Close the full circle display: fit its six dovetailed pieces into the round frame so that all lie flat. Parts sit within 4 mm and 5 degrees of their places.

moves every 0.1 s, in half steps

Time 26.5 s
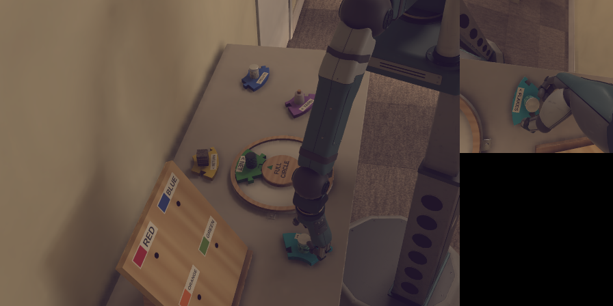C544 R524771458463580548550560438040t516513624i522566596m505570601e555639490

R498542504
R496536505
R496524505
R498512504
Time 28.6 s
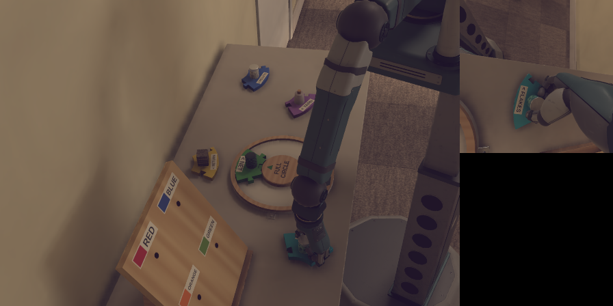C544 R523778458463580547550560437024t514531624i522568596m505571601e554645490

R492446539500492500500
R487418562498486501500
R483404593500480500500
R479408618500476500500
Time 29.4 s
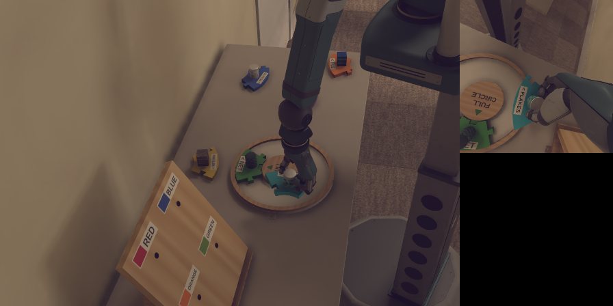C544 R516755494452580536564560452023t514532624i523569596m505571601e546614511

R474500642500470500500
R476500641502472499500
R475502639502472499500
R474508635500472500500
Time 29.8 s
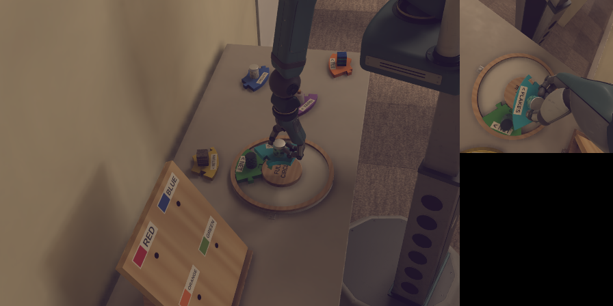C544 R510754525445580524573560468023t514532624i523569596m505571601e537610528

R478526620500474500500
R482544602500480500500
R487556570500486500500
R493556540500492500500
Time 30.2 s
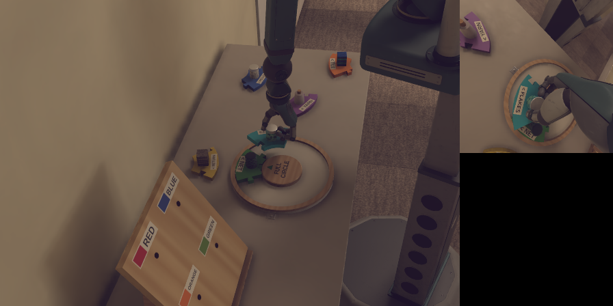C544 R506762546442580516577560479023t514532624i523569596m505571601e529616543

R498542517
R499524506
R500510500500500500500
hold
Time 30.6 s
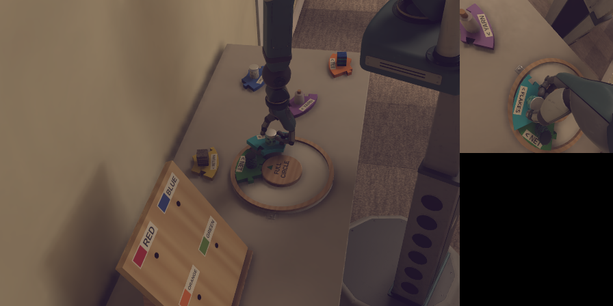C544 R505768548442580515577560481023t514532624i523569596m505571601e526622545

hold
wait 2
R501500502500498500500
R501502502500496497500
R504506502501494494500
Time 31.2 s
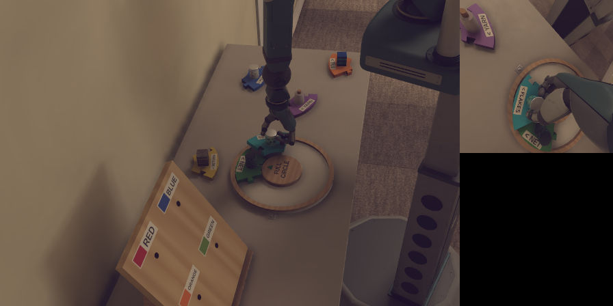C544 R505768548442580514578560482023t514532624i523569596m505571601e526622545

R504510502501494494500
R501514502
R500516500500498500500
R500516500
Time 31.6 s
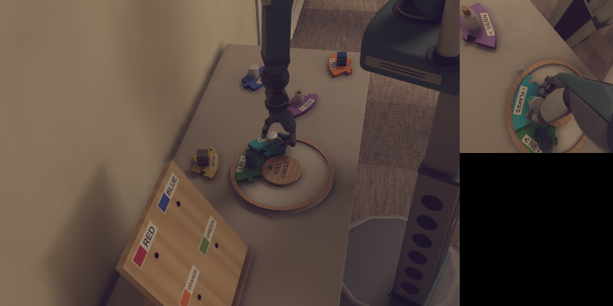C544 R506771548443581513580558484023t514532624i523569596m505571601e525625545

R503516500
R501516502
R500514503500498500500
hold
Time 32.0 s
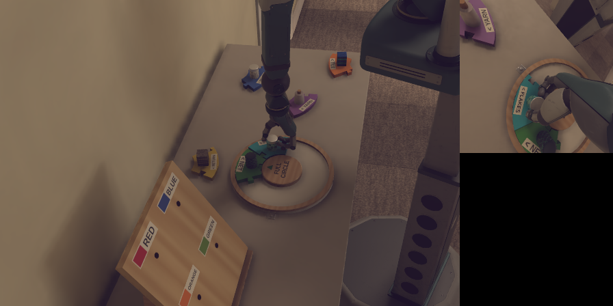C544 R506775548443581512580558485023t514532624i523569596m505571601e524628545

R501504502500498500500
R502502499500498500500
hold
hold
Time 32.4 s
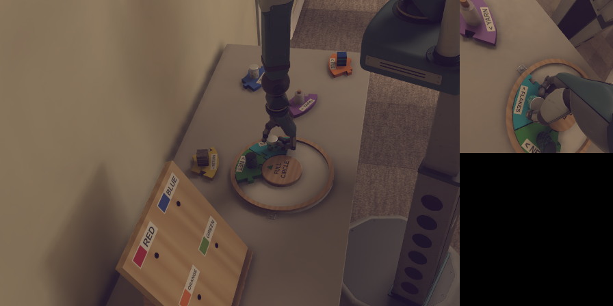C544 R506775548443582511580558486023t514532624i523568596m505571600e524628545

hold
Rt503489501i500499500m500499500
Rt505487501
Rt506486501
Rt502487500i500501500m500501500
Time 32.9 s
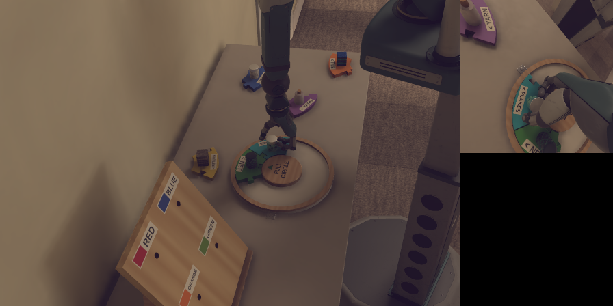C544 R506775548443582511580558486033t519521625i523567596m505570600e524628545

Rt497492499
Rt496497499
hold
Rt498501500
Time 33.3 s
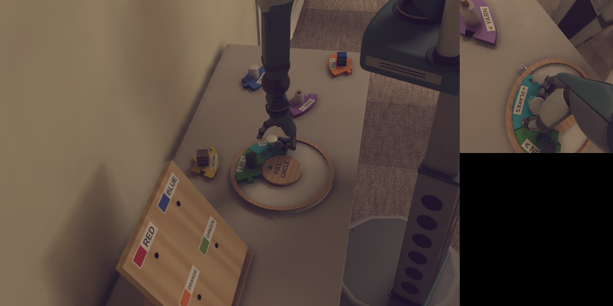C544 R506775548443582511580558486040t515514624i523568596m505571600e524628545

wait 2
R503498500
R504492499
R506472501
R505450504
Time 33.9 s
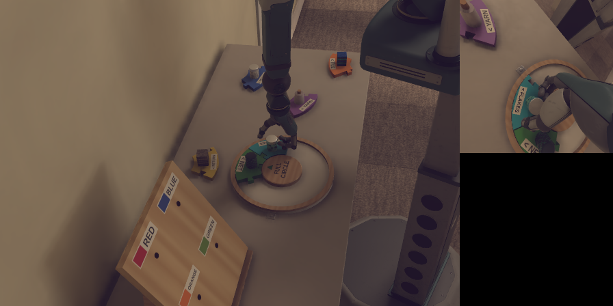C544 R507773548443582511580558486040t515515624i523568596m505571600e525626545

R500438517500506500500
R495442534500514500500
R491462562500524500500
R489484588500534500500
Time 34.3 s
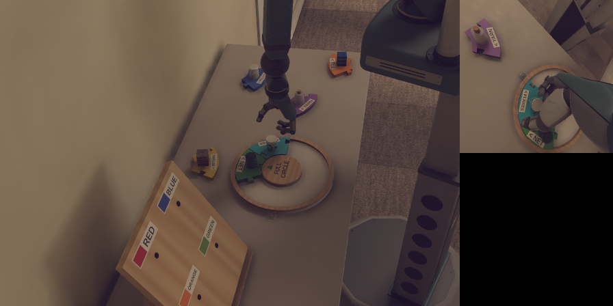C544 R506762553444581515579558481040t515515624i523568596m505571600e528616551

R486496614501542502500
R484500628500548503500
R483500630501550502500
R482500632501550502500
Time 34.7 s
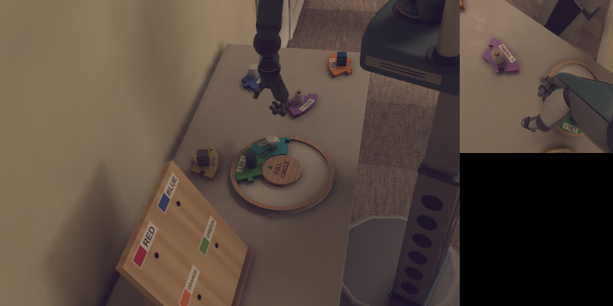C544 R504762577450581531569559458040t515515624i523568596m505571600e528617570

R482500632501550502500
R483500633501550502500
R483500633501550502500
R480500633501550502500
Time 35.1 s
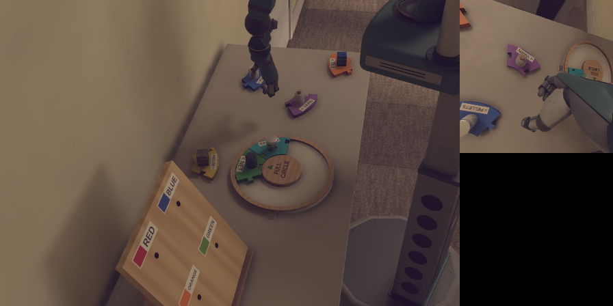C544 R500761608466580548547559435040t515515624i523568596m505571600e531620587

R480500630501548502500
R481500627501548502500
R486500614501542502500
R488500594501534502500
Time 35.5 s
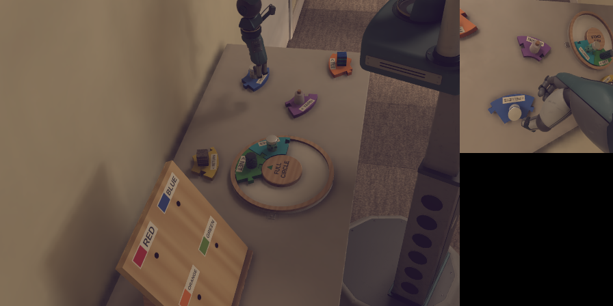C544 R498762632481580557526560424040t515515624i523568596m505571600e535627601

R490504563501524502500
R494508535500514500500
R498514514500506500500
R499514506
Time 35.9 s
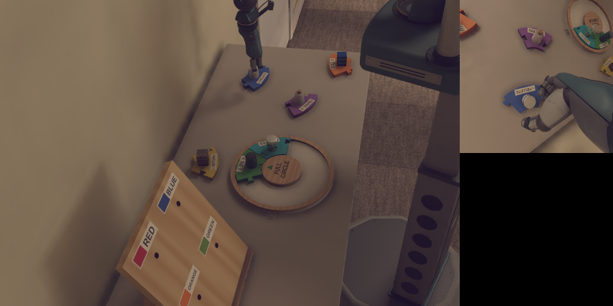C544 R496763643490580559514560421040t515515624i523568596m505571600e536632605

R500510500
hold
R499502498
hold
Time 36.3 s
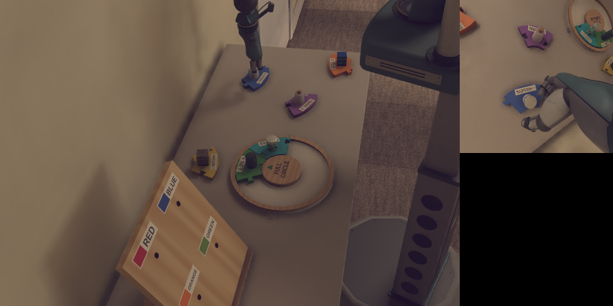C544 R496764644490580559514560421040t515515624i523568596m505571600e536633606

R500500500
hold
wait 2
R500502500
R500508500
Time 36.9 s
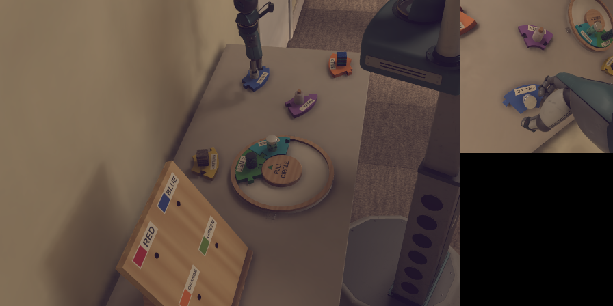C544 R496765644490580559514560421040t515515624i523568596m505571600e536633606

R501518502
R501530502
R501540502
R500544500
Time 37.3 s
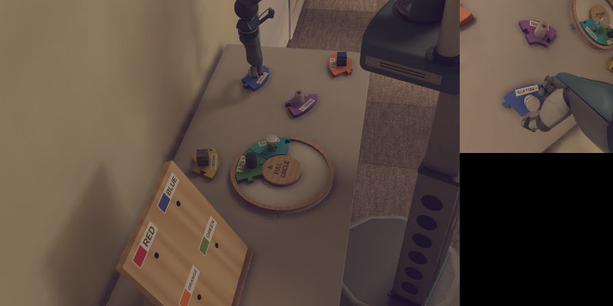C544 R496771644490580559514560421040t515515624i523568596m505571600e535638606

R500542503
R501536504
R499524506
R500512503
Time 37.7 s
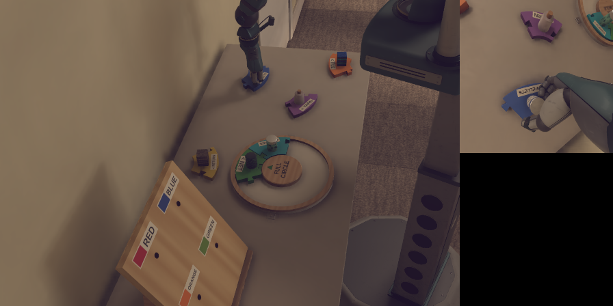C544 R496778645490580559514560421040t515515624i523568596m505571600e535645607

R500504503
hold
hold
hold
Rt499509500
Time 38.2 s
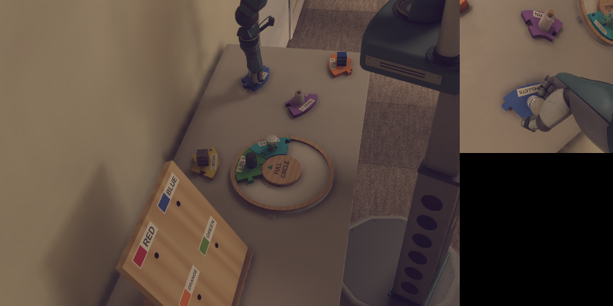C544 R496778645490580559514560421040t515515624i523568596m505571600e535646607

Rt498511500
Rt499515498
Rt501515498
Rt502514497
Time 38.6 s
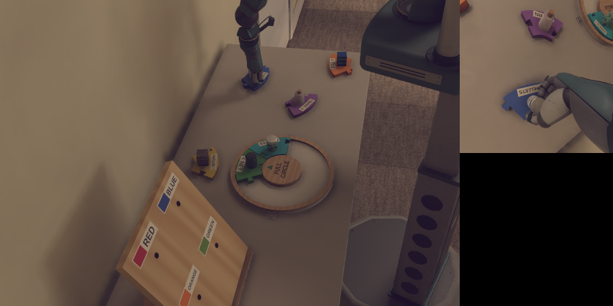C544 R496778645490580559514560421026t514529623i523568596m505571600e535646607

Rt502513497
Rt501513497i500499500
Rt501513497m500499500
Rt500513497
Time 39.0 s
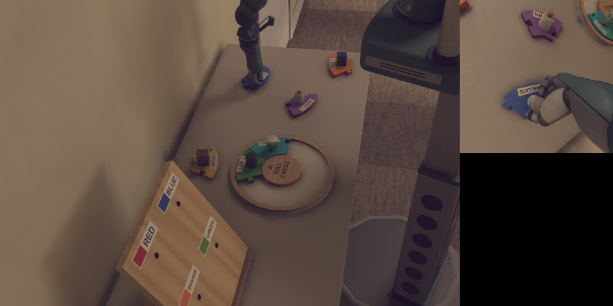C544 R496778645490580559514560421024t515532623i523569596m504572600e535646607

hold
Rt499513496
Rt500513496
R502500499
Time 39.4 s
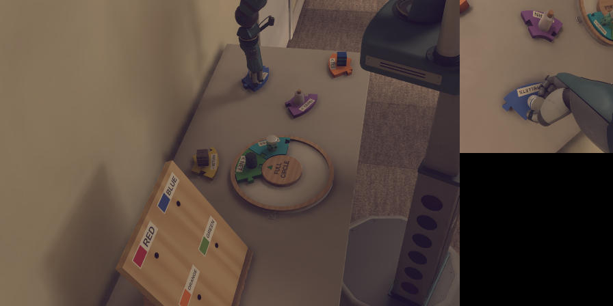C544 R496778645490580559514560421024t513532624i523569596m504573600e535646607

R502494496500498500500
R504482489500496500500
R508452471500490500500
R515426451500482500500
